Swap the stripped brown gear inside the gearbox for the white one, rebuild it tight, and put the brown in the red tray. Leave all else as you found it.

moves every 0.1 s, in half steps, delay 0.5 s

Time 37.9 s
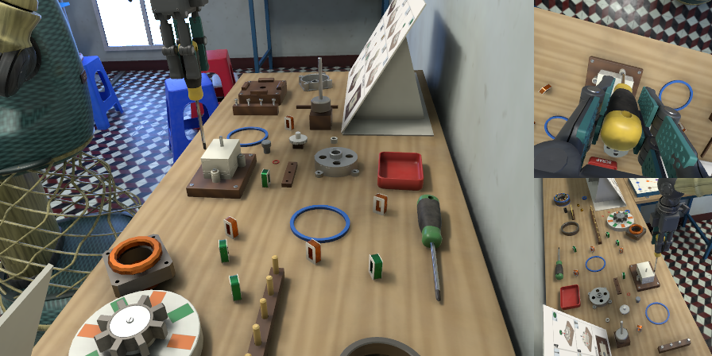C530 R462551439502600499543500590031e403454537

R502500501500616500500e554568530
R503498499500616500500
R503500499500614500500e549564518
R501500498500614500500e548564513
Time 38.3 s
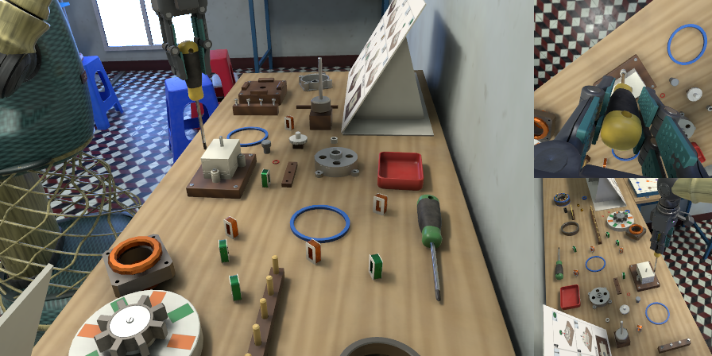C530 R463550440501600498596500527031e415468548

R502500497500614500500e545562509
R504500497500614500500e541558504
R501500498501612498500e537556502
R499500497501596498500
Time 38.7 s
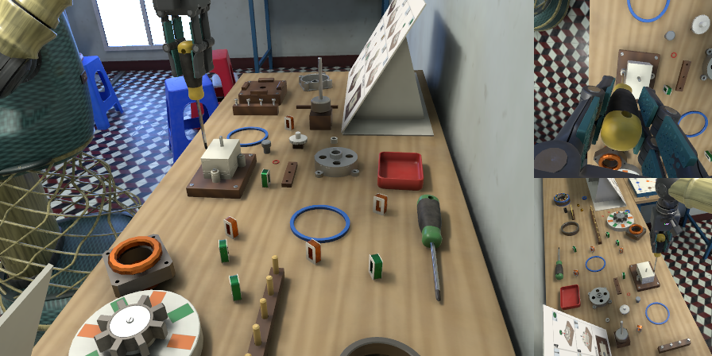C530 R464550440500600499583499445031e426482554

R498500499500554500500
R500498500500518500500
hold
hold
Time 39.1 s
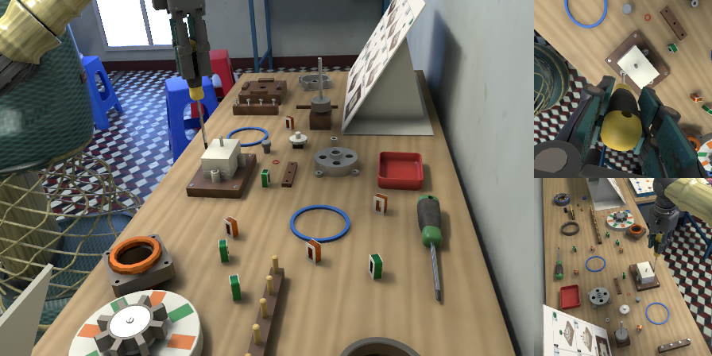C530 R464551439500600500514500401031e435495555

R497510501500494500500
R496518500500482500500e502502501
R497514501500446500500e491484500
R501504503500410500500e476460498
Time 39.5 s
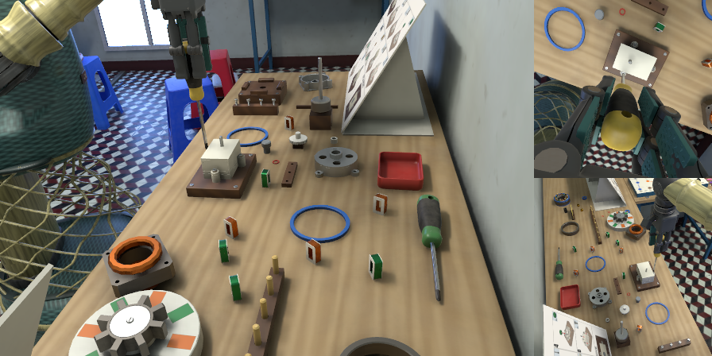C530 R464551439500600500489500401031e437497555

R500500504500392500500
R500500504500388500500e461442492
R498500503502386501500
R499500502502386501500e458438481
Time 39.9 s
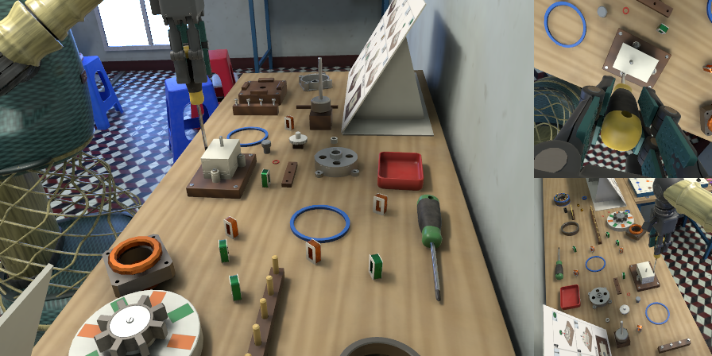C530 R464553439500600500508500400031e436496555

R497502501503386499500e456438476
R497502501502384501500
R497502501502384501500e450432466
R496502500502386501500
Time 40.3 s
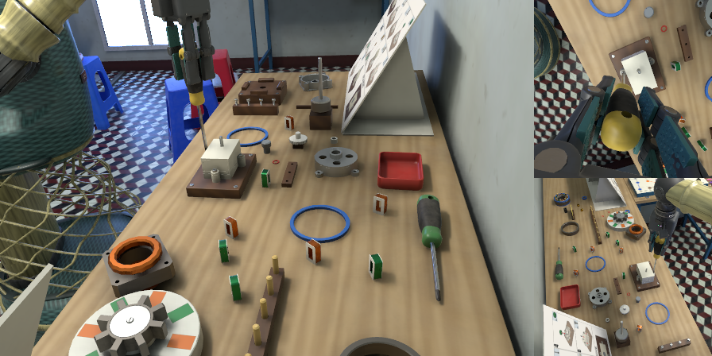C530 R464553439500600498579499438031e428484554

R496502500502386501500e446434454
R496502500502386501500
R497502498502386501500e441436437
R496502495503386502500
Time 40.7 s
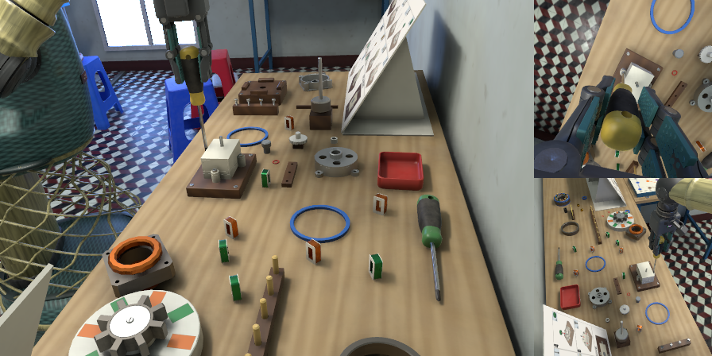C530 R464553440501600497598500520031e418471549

R497502496503386502500e436442421
R497502496502386501500e435448418
R497504496502384501500e435452411
R499504497503384502500
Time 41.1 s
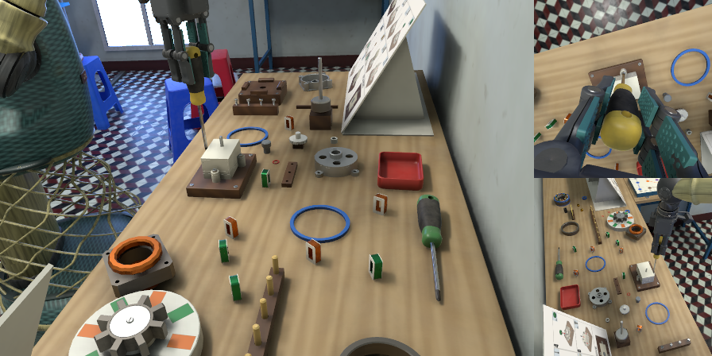C530 R463553439502600497550501587031e406457539

R500504496504386500500e435462395
R502504497504386500500
R501504498503386502500e439476386
R501504498503392502500e445486394
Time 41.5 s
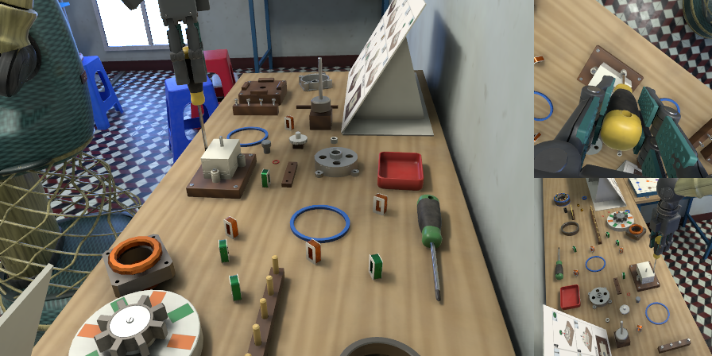C530 R463553439502600498466503594031e392445523

R500496500503434502500e468494439
R497488501503486502500e499500502
R496486503502536501500e532506561
R498490503500568500500e549512584
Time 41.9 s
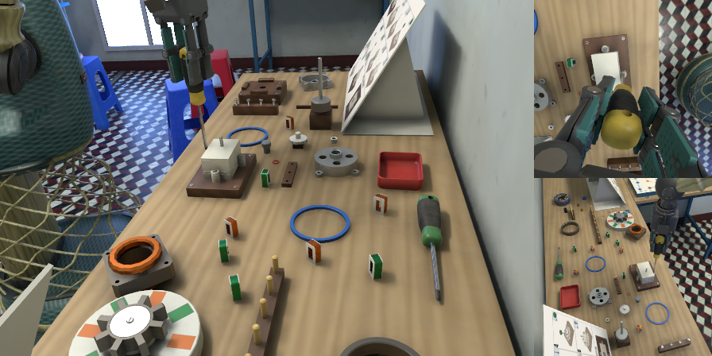C530 R464552438502600499407502536031e378439502

R498496503500586500500e553518586
R496500500499600502500
R495500502499610502500e563534592
R497498505500614500500
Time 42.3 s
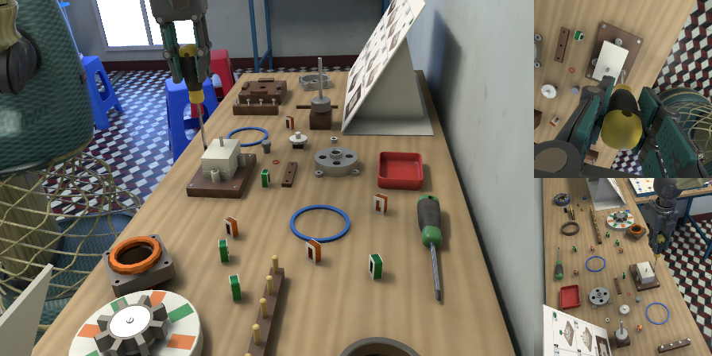C530 R463551438502600501402501519031e377438500

R499498506500610500500e564546586
R499498502499600502500e553540566
R501500503499592502500
R498498503500596500500
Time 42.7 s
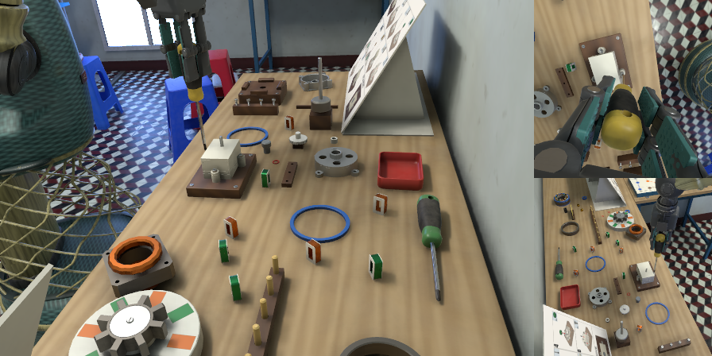C530 R462551438502600501439501580031e389443519

R500498504500606500500e557554559
R503500504500612500500e565564561
R503502504500614500500
R502500501500614500500e557566545
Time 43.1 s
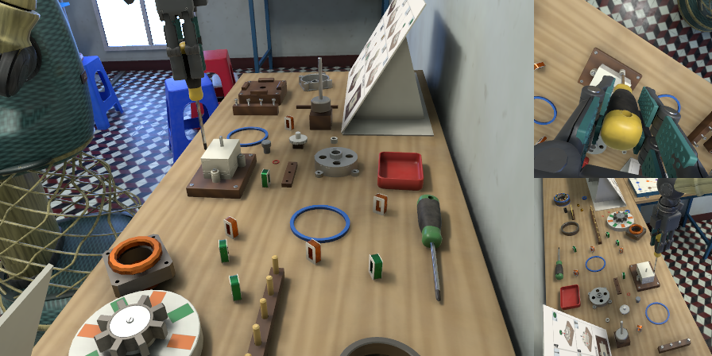C530 R462551439502600499511500599031e400452533

R502498501500614500500
R503500502500614500500e555568533
R503500499500614500500
R503500499500614500500e549566518
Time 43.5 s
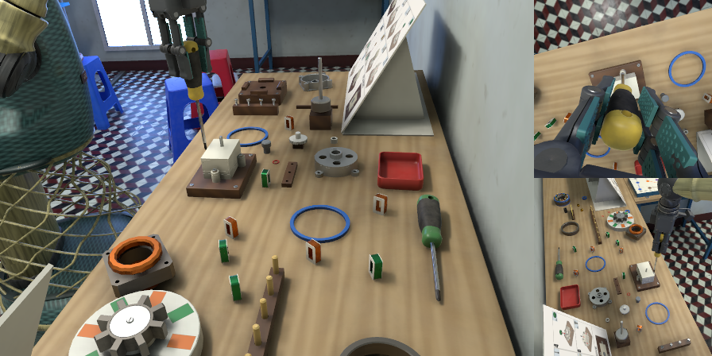C530 R463551440502600499580500559031e412464546

R503498499502616501500
R503500499502614501500e544562511
R501500498500610500500
R501500498500610500500e537556504
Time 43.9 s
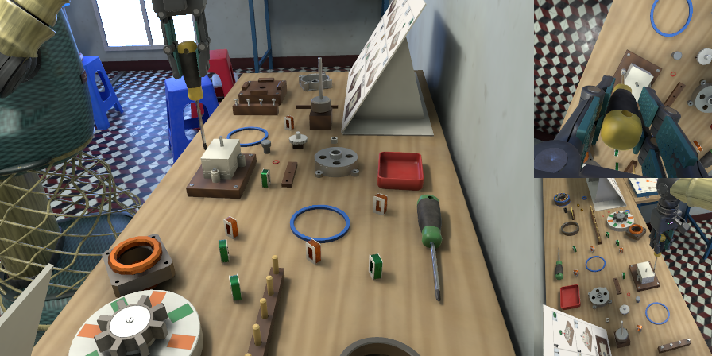C530 R463551440501600498598499478031e423478553

R499498497500610500500e536556502
R500500496500588500500
R501500498500546500500
hold
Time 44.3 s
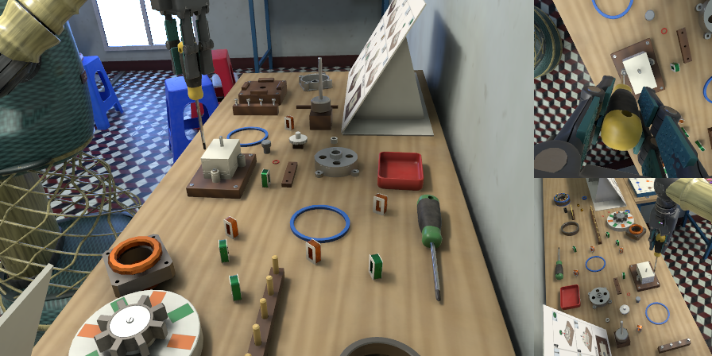C530 R464551439499600500549500413031e433491555

hold
hold
R502500501
R503500499
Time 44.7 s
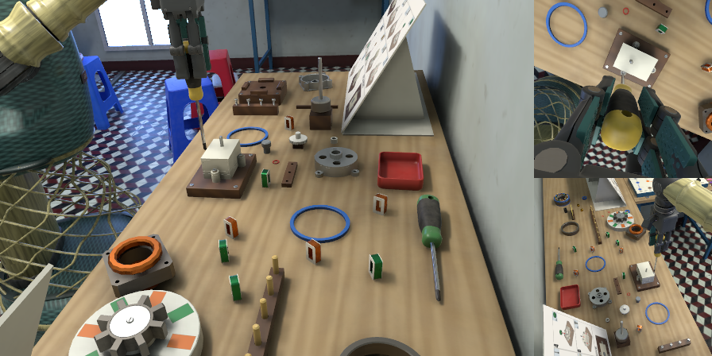C530 R464551439499600500490500401031e438500555

R503508499500494500500
R502516501500482500500e502504501
R499512502500448500500e490486501
R498502503500412500500e475460500
R496500503500394500500e467448498
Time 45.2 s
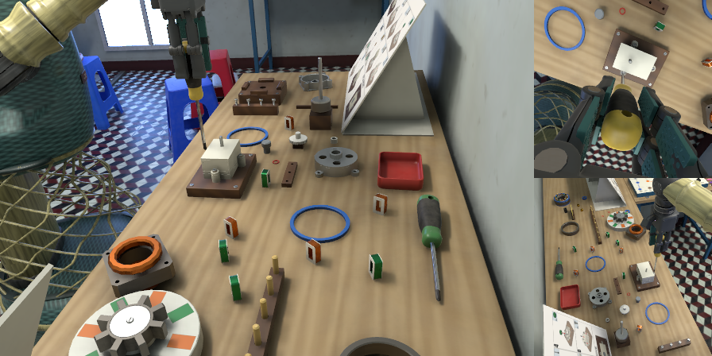C530 R464551439499600500489500401031e438500555

R498500503500390500500e466446495
R498500503500390500500
R496500503501388498500e459440487
R496500503503386499500
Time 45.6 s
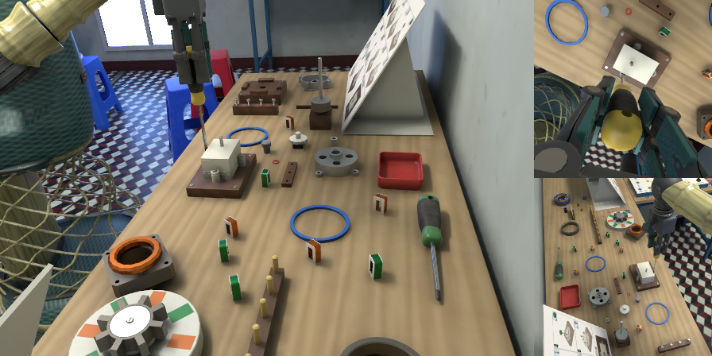C530 R465553439499600500517500401031e436496556

R497500501502384501500e454436477
R497500501502384501500
R496500500502386501500e450434466
R494500499503386499500
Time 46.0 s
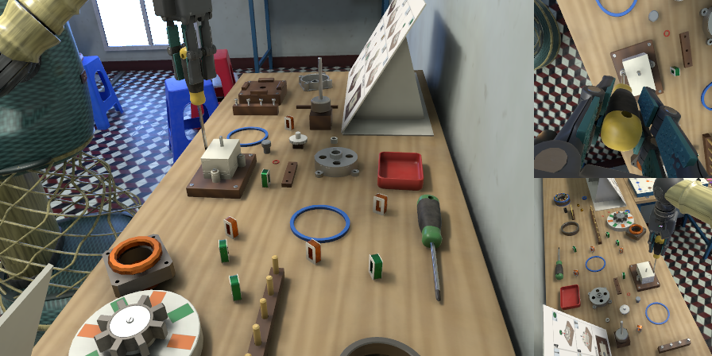C530 R464553440499600498583499445031e428484554

R496500500502386501500e446434454
R497502498502386501500
R497502496502386501500e442438440
R497502496503384499500
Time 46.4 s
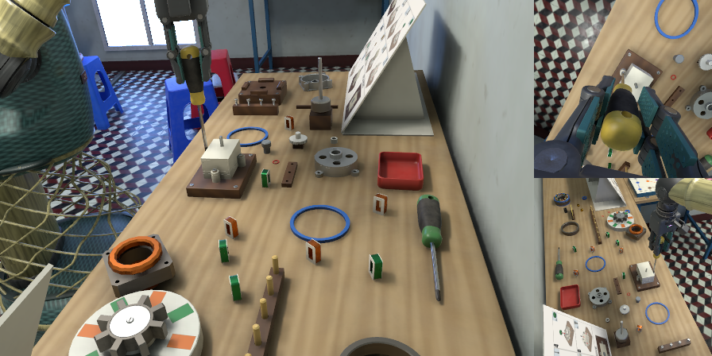C530 R464553440501600498596500528031e417470549

R497502496503384499500e435442423
R497502496503386499500
R499502497503386499500e436452410
R502502497504386500500
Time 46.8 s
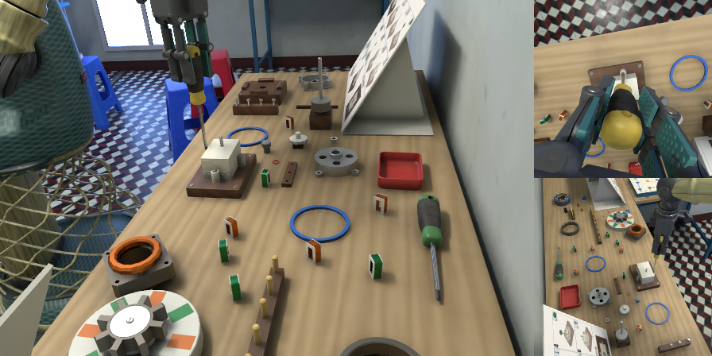C530 R463553439502600498542501591031e405456538

R501502498503386502500
R503504499504386500500e437470394
R500502500504388500500
R500496500503428502500e466490438
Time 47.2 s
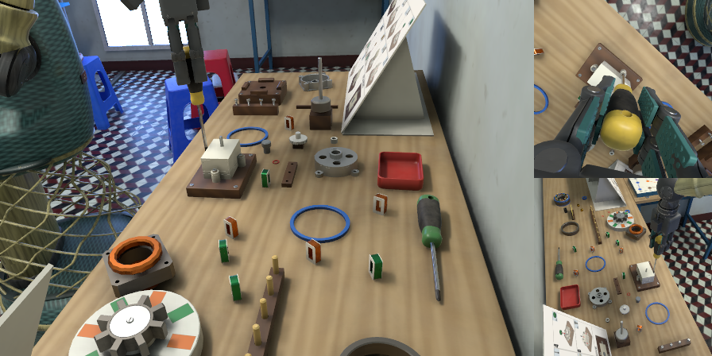C530 R463553438502600499459502591031e391445522

R498486499502482501500e497500501
R498484503502532501500e532508559
R497490505499566502500e550516583
R499498502499586502500e554522585
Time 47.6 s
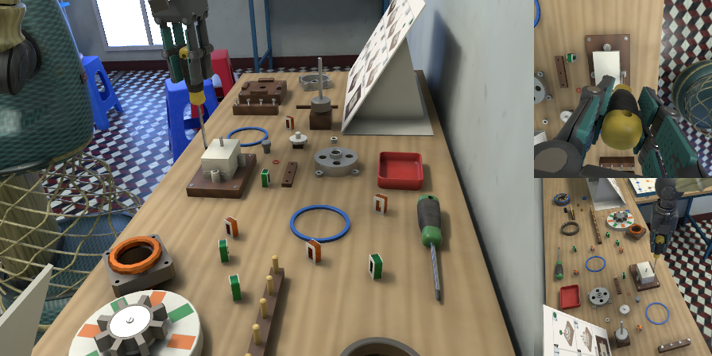C530 R463552438502600500404502529031e378438501

R497500501499600502500
R496498503500606500500e560536586
R497498505500600500500
R498498503499592502500
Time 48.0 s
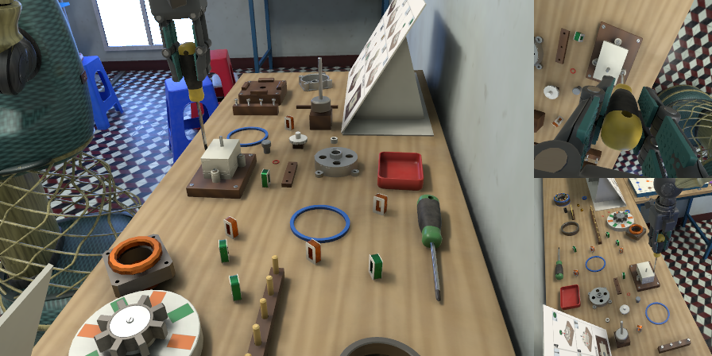C530 R463550438502600502403502524031e382440508

R497500501499594502500
R499500502500604500500
R502498505500612500500
R502498505500614500500e562560562
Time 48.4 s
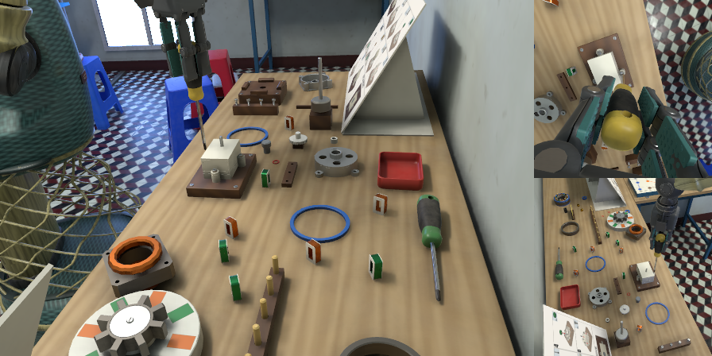C530 R463550438503600501445501584031e394447525

R503500504500614500500
R503500504500614500500e560568549
R502500501500614500500
R503500502502614501500e555568533
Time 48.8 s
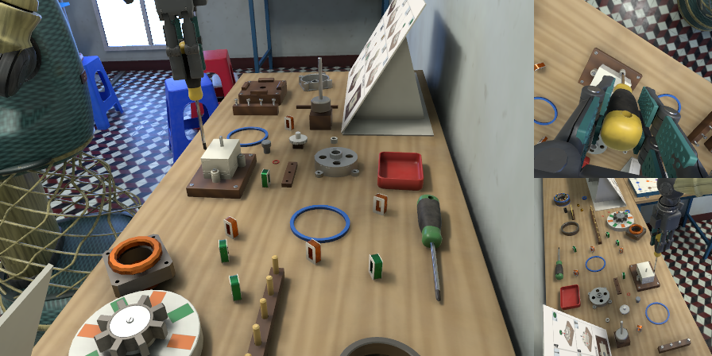C530 R462550439502600500516500599031e405456538

R504498500502614501500
R503500499500614500500e551566524
R503500499500614500500
R503500499500612500500e543562513
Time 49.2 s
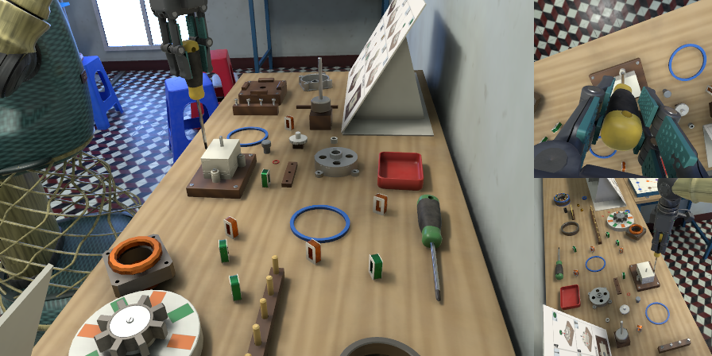C530 R463550440502600498585499552031e417470549

R504500497500610500500
R504500497500610500500e538558505
R501498498502608501500e537558502
R501500498500608500500
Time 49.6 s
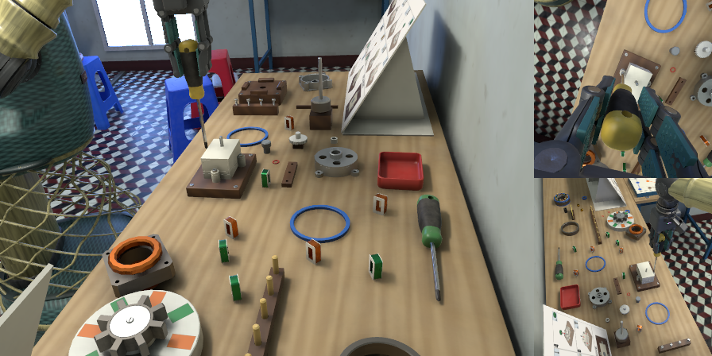C530 R464550440501600499595499470031e428484554

R500500496500596500500e527544497
R499498497500556500500
hold
hold
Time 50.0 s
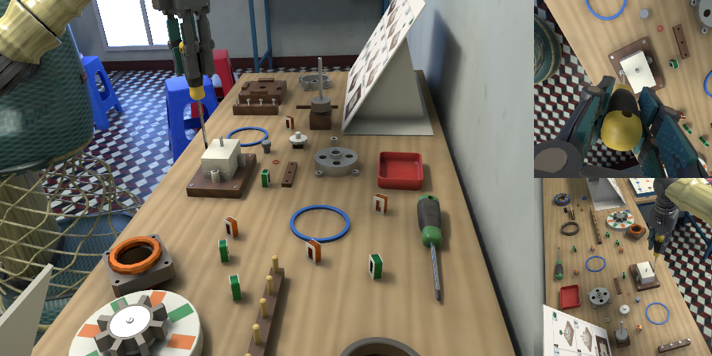C530 R465550439500600499543500410031e436497556

R499510502500494500500
R499518502500482500500
R499514502500446500500e489484503
R498502503500412500500e478464502
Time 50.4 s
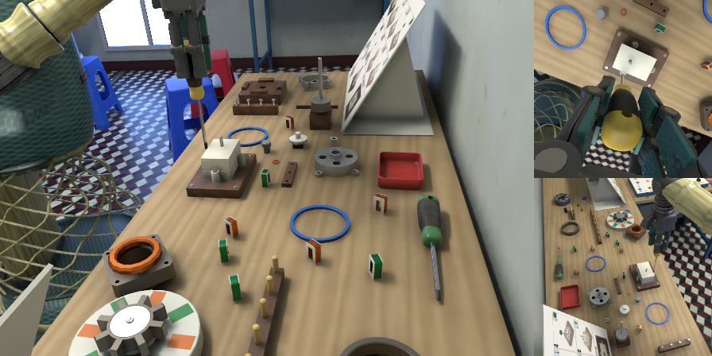C530 R465550438499600500489500401031e440502555

R498500503500394500500
R498500503500390500500e465444497
R496500503501392498500e466448495
R498500503503392499500
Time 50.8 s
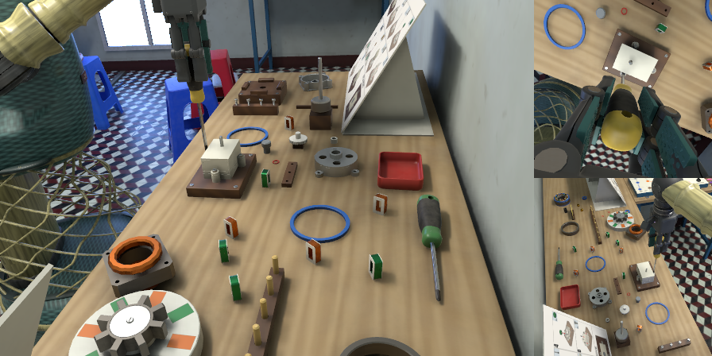C530 R465553439499600500500500400031e439501556

R498502503503388499500e460438485
R496502503503386499500
R497502501500386500500e455436478
R497502498500386500500
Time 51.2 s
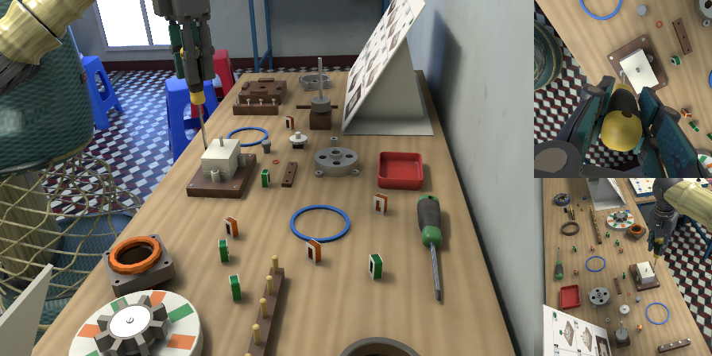C530 R464553439499600498570499429031e432490556

R497502498502386501500e450436463
R497502498503386499500
R497502498502386501500e447436452
R497502498502386501500
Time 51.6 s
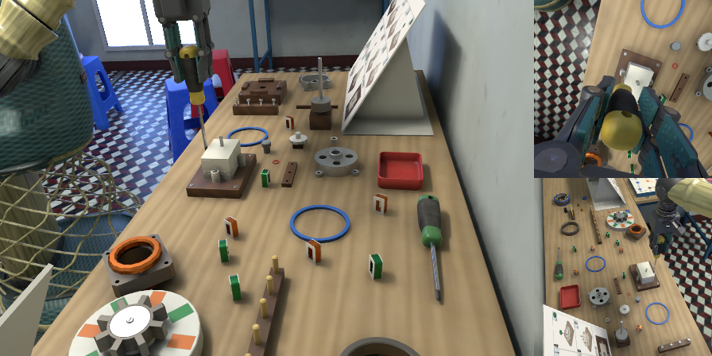C530 R464553440501600498600499505031e423477552

R497502498503386499500e441436437
R497502496503384499500
R497502496502384501500e437442419
R500504496502386501500
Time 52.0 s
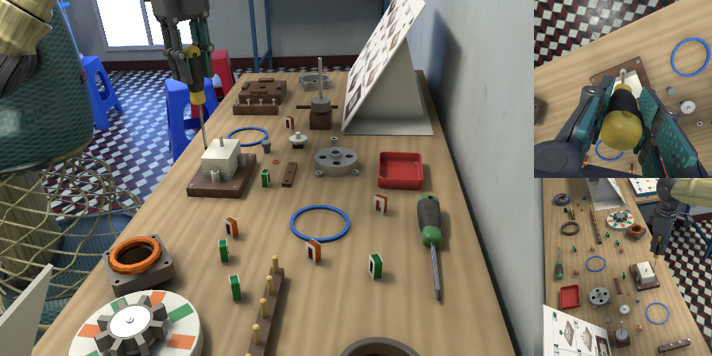C530 R463553439502600498562501578031e411463544

R500504496503386499500e437454408
R502504497504386500500
R503504499504386500500e437466399
R502504501502388501500
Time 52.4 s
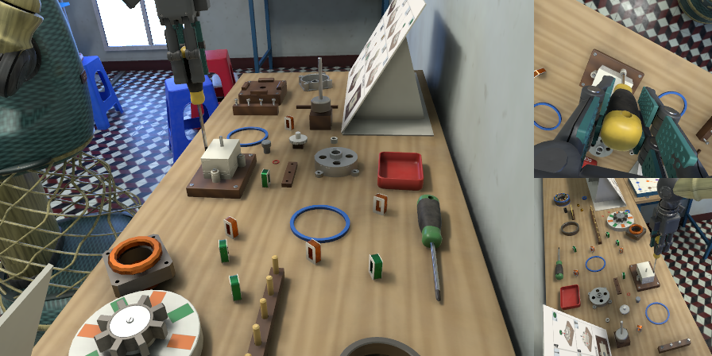C530 R463552439502600499481502598031e398450530

R500498500502424501500e461484435
R498488499502476501500e492496489
R497484501502528501500e529512550
R498488503502566501500e551522581
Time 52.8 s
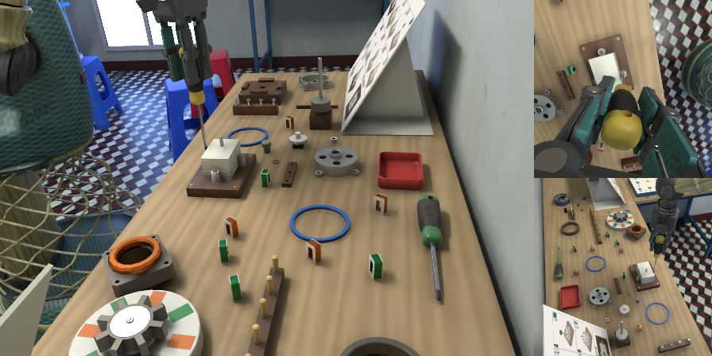C530 R463552438502600500413502550031e384441511

R498498503500586500500e556528581
R497500501499600502500
R495500502499608502500e561540584
R497498505499602502500
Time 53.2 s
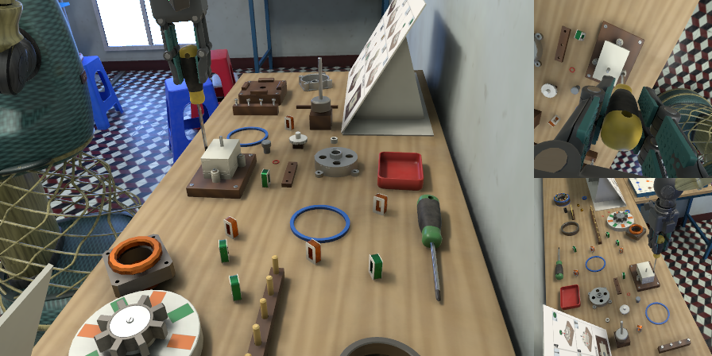C530 R464551438502600501401502512031e382440508

R500498504500592500500
R499498502500594500500
R499500502500604500500
R500500504500612500500e558558560
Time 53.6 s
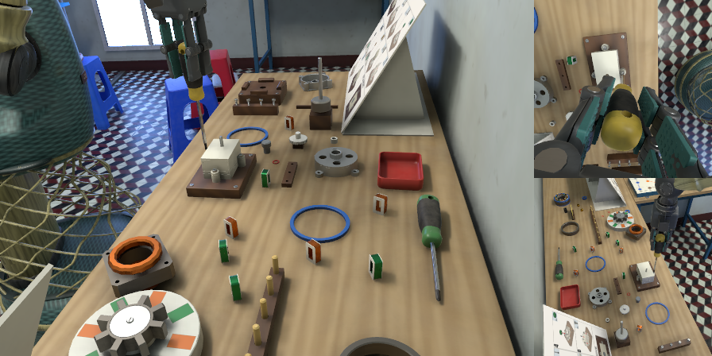C530 R463550438502600501430501571031e394447525

R500500504500614500500
R503500504500614500500e560566552
R503498504502614501500
R503500502502614501500e558570536
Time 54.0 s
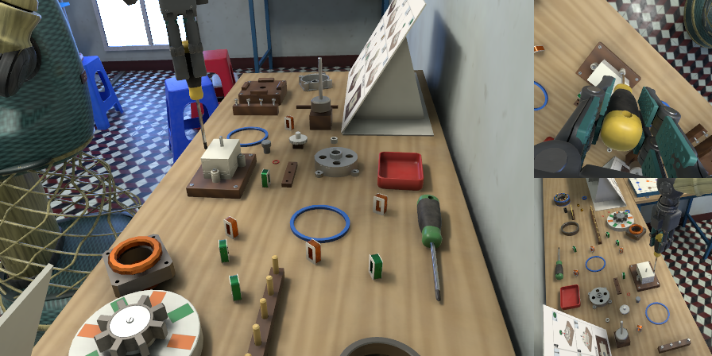C530 R462550439503600500496500600031e404455537

R502500501500614500500
R504500500500614500500e549568527
R503498499500616500500
R503500499502614501500e545562514
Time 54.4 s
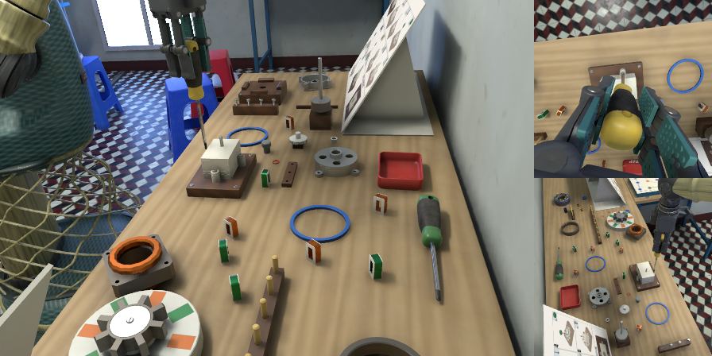C530 R463550439502600499572499569031e416469549

R503500499502610501500
R503500499500610500500e540560506
R502500497500610500500
R504500497500608500500e534554501
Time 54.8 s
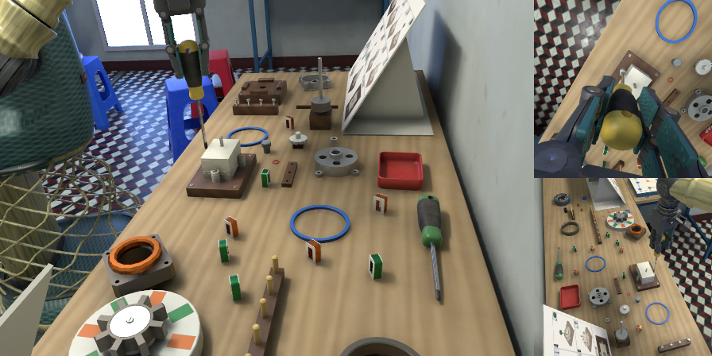C530 R464550440501600499600499491031e427483554

R502498497500608500500e533554498
R501500498500596500500
R500500500500556500500
hold
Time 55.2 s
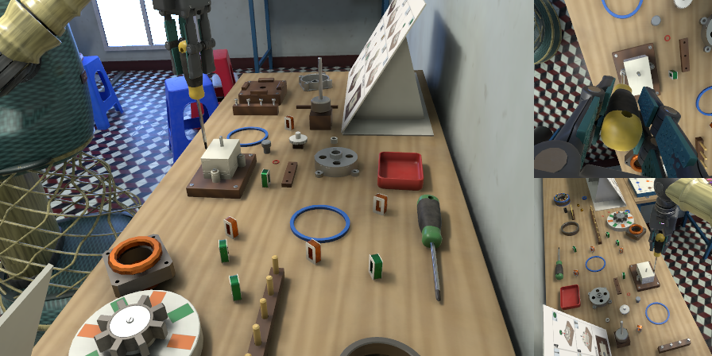C530 R464550439500600499560500420031e435496556

hold
hold
R498508499500494500500e503506499
R498516499500482500500e503504499
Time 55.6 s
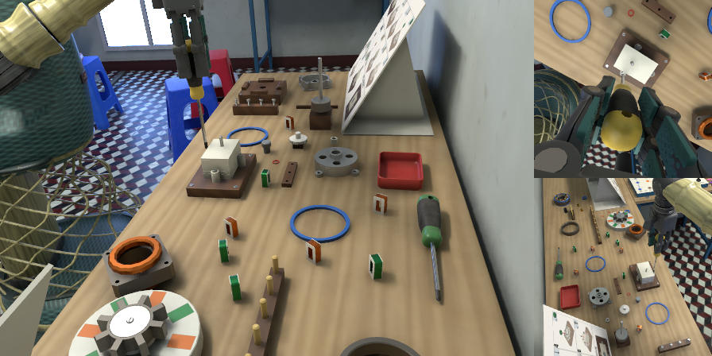C530 R465551439499600500492500400031e441504556

R497512501500446500500e490484501
R498504503500412500500e476460503
R497500505500394500500e470450501
R498500503500390500500
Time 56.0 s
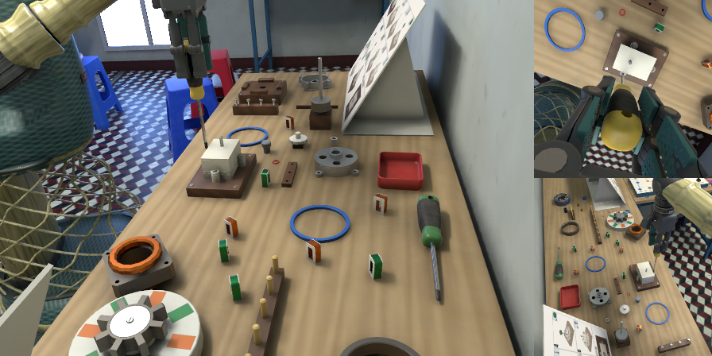C530 R465551439500600500490500401031e441505556

R499500502502392501500e467444493
R496500503502392501500
R496500503502388501500e463442489
R496500503502386501500
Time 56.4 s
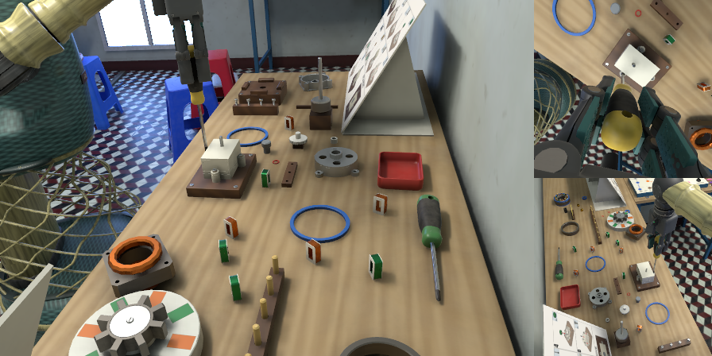C530 R464553439500600499536499407031e437498556

R496500503502386501500e458438477
R496502500502386501500
R496502500502386501500e454436468
R497502498502384501500
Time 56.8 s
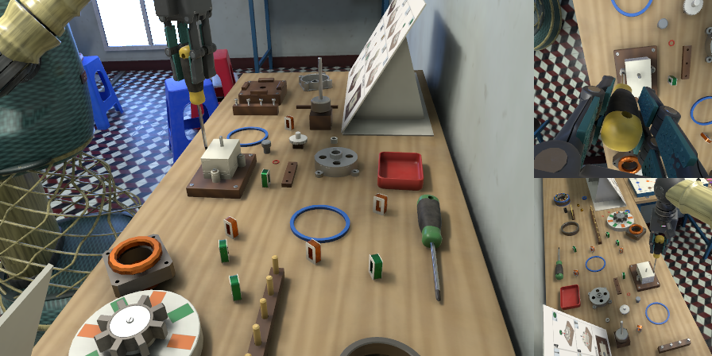C530 R464553439500600498593499463031e429486555

R497502498502384501500e449436456
R497502498500386500500
R497502498500386500500e444438444
R497502496500386500500
